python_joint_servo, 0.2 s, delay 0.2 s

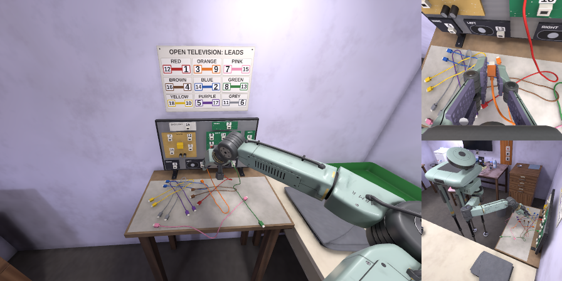R joints 76 107 -79 119 94 -51 42, 771 -18 174, 60 30 -74, 22 -95 -21, 13. Torso joints 607. Base. Head -3 27. Camera 247 -5 566, 89 -5 -45, -5 -100 0
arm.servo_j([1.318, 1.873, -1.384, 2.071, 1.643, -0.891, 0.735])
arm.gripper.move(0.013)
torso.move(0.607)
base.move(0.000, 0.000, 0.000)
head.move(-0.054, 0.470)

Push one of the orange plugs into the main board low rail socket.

arm.servo_j([1.228, 1.909, -1.258, 1.912, 1.576, -1.083, 0.919])
arm.gripper.move(0.000)
torso.move(0.606)
